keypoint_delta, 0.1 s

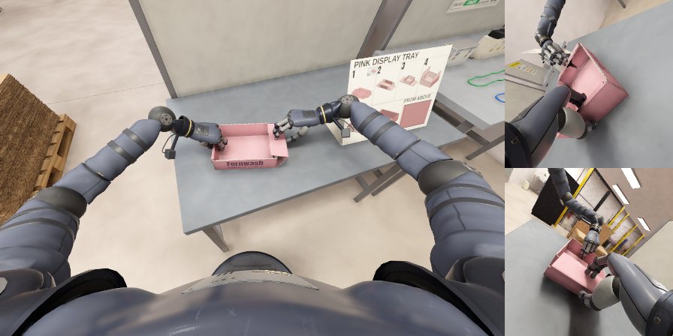R 116 480 445, -48 88 -1, -88 -48 -3, 36, tips 16 26 124, 23 77 125, 6 76 124, -10 40 64, -21 39 57. L -136 526 438, 11 95 29, -99 11 1, 6, tips 15 -34 124, 23 -56 123, 6 -55 123, -10 -44 56, -22 -42 51. Base. Camera 552, 0 84 55, 100 0 0

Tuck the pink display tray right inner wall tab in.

R496498501524515501471485499t499480500i501510500m501511501r500500501l500499502 L497512503509500493498501494t502483495i500501500m500501499r500501501l500500500 B500500500
